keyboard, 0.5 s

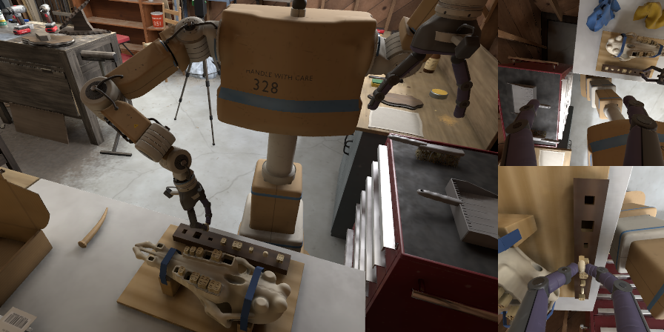R -109 685 582, 29 95 -10, 32 1 95, 7, tips 0 -11 146, 0 12 146. L 309 230 477, 0 100 0, -99 0 15, 126, tips 0 75 146, 0 -74 147. Base. Camera 806, 2 62 79, 100 -3 0

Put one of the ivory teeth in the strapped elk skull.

R> a61 r77 s66 x7 thumb 0 6 -4 index 0 -8 -6
